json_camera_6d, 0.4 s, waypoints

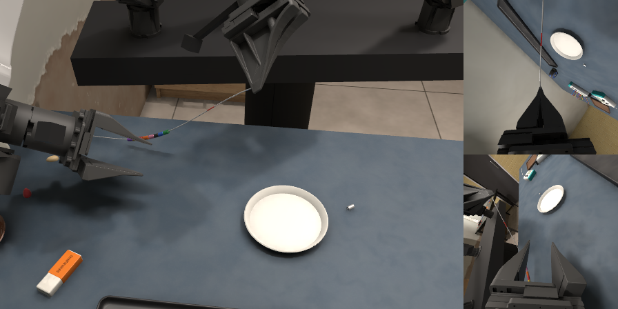R -129 4 625, 86 25 45, -28 96 1, 42. L 31 -94 601, 25 90 -35, 59 15 80, 0. Camera 525, 1 -72 -70
{"right": {"position": [-0.129, 0.004, 0.625], "rotation": [0.426, 0.136, -0.894, -0.280, 0.960, 0.013], "gripper": 0.042}, "left": {"position": [0.031, -0.094, 0.601], "rotation": [-0.770, 0.408, 0.490, 0.585, 0.147, 0.797], "gripper": 0.000}}

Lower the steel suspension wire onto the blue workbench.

{"right": {"position": [-0.129, 0.004, 0.625], "rotation": [0.426, 0.137, -0.894, -0.280, 0.960, 0.014], "gripper": 0.042}, "left": {"position": [0.031, -0.094, 0.601], "rotation": [-0.770, 0.408, 0.490, 0.585, 0.147, 0.797], "gripper": 0.000}}
